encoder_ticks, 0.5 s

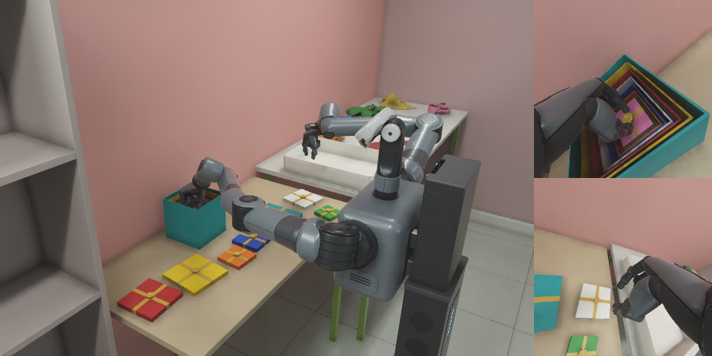R joints 58 116 -55 120 78 -66 67, 523 -479 993, 0 0 -100, 81 -58 0, 15, tips 17 24 123, 25 68 124, 6 44 74, -13 40 66. L joints 88 13 -78 43 62 -59 52, 776 -43 861, 0 2 -100, -100 7 0, 9, tips 17 -28 123, 25 -63 125, 6 -44 69, -13 -41 62. Torso joints 517. Base. Camera -288 1114 1698, 49 -77 -42, -84 -54 1
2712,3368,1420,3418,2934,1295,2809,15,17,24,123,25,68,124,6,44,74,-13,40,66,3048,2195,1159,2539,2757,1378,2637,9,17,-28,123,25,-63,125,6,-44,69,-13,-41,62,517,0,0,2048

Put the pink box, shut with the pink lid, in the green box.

2712,3368,1420,3418,2933,1295,2809,16,17,24,123,25,68,124,6,44,74,-13,40,66,3049,2193,1159,2536,2758,1379,2636,0,18,-32,123,25,-59,124,6,-44,69,-13,-41,62,517,0,0,2048
